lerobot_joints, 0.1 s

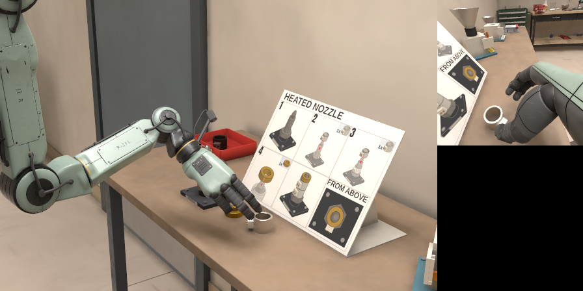R joints 8 -4 110 -47 -86 118, 499 -233 928, 54 -29 -79, -48 -88 0, 64, tips 20 14 148, 31 97 150, 8 97 150, -13 48 79. Torso joints 735. Camera -535 -1095 1561, 69 63 -34, 67 -74 -1
{"j1.pos": 8.4, "j2.pos": -4.3, "j3.pos": 110.3, "j4.pos": -47.2, "j5.pos": -86.3, "j6.pos": 118.2, "grip.pos": 55, "thumb_x.pos": 19.6, "thumb_y.pos": 14.5, "thumb_z.pos": 148.5, "index_x.pos": 31.2, "index_y.pos": 97.4, "index_z.pos": 150.1, "middle_x.pos": 8.0, "middle_y.pos": 97.4, "middle_z.pos": 149.9, "ring_x.pos": -13.3, "ring_y.pos": 48.3, "ring_z.pos": 79.3, "t1.pos": 735.0}

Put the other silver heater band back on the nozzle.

{"j1.pos": 8.4, "j2.pos": -4.3, "j3.pos": 109.9, "j4.pos": -47.4, "j5.pos": -86.2, "j6.pos": 118.4, "grip.pos": 55, "thumb_x.pos": 19.6, "thumb_y.pos": 14.5, "thumb_z.pos": 149.0, "index_x.pos": 30.7, "index_y.pos": 96.5, "index_z.pos": 150.1, "middle_x.pos": 8.0, "middle_y.pos": 96.5, "middle_z.pos": 149.9, "ring_x.pos": -13.3, "ring_y.pos": 48.4, "ring_z.pos": 78.8, "t1.pos": 734.9}
